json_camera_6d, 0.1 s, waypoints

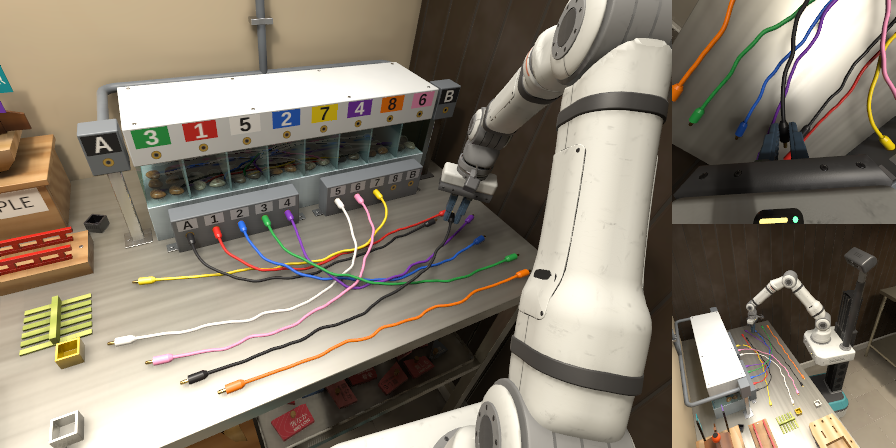R 269 -18 875, -13 74 66, -95 -28 13, 13. Base. Camera 615, 7 -75 -65
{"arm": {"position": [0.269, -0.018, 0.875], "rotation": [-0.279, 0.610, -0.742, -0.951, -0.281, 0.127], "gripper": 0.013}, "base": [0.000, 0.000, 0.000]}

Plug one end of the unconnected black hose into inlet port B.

{"arm": {"position": [0.250, -0.053, 0.917], "rotation": [0.093, 0.656, -0.749, -0.991, -0.014, -0.136], "gripper": 0.000}, "base": [0.001, 0.000, 0.000]}
